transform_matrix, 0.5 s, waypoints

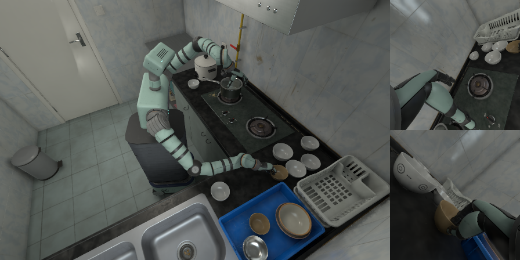R 700 -415 44, 48 -14 -87, 83 -24 50, 0, tips 12 32 104, 18 41 105, 3 45 104. L 530 -25 402, 0 0 -100, -100 0 0, 81, tips 13 10 103, 18 -89 104, 3 -90 105. Base. Camera 270 -892 1061, 0 64 -77, 100 -5 -5
right matrix: 0.275 0.834 0.478 0.700 0.962 -0.236 -0.140 -0.415 -0.004 0.498 -0.867 0.044; gripper: 0.000; thumb: 0.012 0.032 0.104; index: 0.018 0.041 0.105; middle: 0.003 0.045 0.104
left matrix: 0.000 -1.000 0.004 0.530 -1.000 0.000 0.002 -0.025 -0.002 -0.004 -1.000 0.402; gripper: 0.081; thumb: 0.013 0.010 0.103; index: 0.018 -0.089 0.104; middle: 0.003 -0.090 0.105
base: 0.000 0.000 0.000

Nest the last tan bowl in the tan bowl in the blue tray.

right matrix: 0.275 0.834 0.479 0.693 0.962 -0.236 -0.140 -0.415 -0.004 0.499 -0.867 0.059; thumb: 0.016 0.056 0.093; index: 0.016 0.024 0.096; middle: 0.004 0.037 0.101
left matrix: 0.000 -1.000 0.003 0.530 -1.000 0.000 0.002 -0.025 -0.002 -0.003 -1.000 0.402
